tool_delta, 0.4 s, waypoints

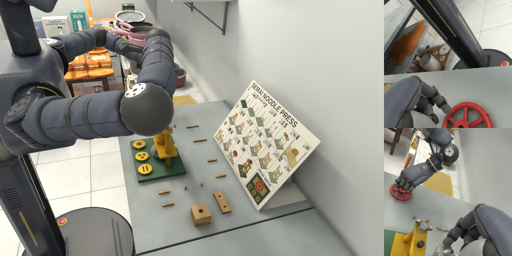R -88 428 828, 0 100 0, 9 0 100, 13, tips 15 27 124, 15 64 125, 7 45 63, -10 42 56, -22 41 51. L -214 674 1099, 0 100 0, 55 0 84, 23, tips 15 -21 124, 15 -73 125, 6 -43 74, -10 -41 66, -21 -39 60. Base. Camera 726, 2 57 82, 100 -4 0

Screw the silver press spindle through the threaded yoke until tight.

R500501508501499500487t502520494i503481493m500500500r500500500l501500500 L500500500500500500501t500500500i500500500m500500500r500500500l500500499 B500500500
